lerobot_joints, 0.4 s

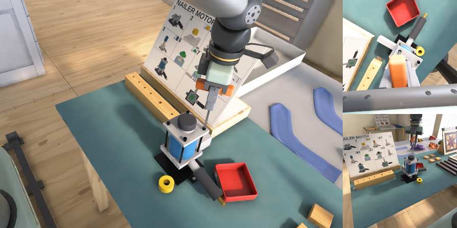R joints 14 26 6 92 -3 63 47, 568 -88 1095, 0 0 -100, -81 -59 0, 19. Torso joints 574. Camera 200 -342 1474, 49 51 -71, 78 -62 9
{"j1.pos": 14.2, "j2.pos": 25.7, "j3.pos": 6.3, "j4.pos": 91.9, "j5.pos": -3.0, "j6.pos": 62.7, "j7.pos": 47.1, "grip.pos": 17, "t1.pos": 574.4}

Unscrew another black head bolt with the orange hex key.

{"j1.pos": 6.9, "j2.pos": 25.9, "j3.pos": -3.4, "j4.pos": 91.4, "j5.pos": 1.9, "j6.pos": 62.8, "j7.pos": 98.1, "grip.pos": 0, "t1.pos": 574.0}
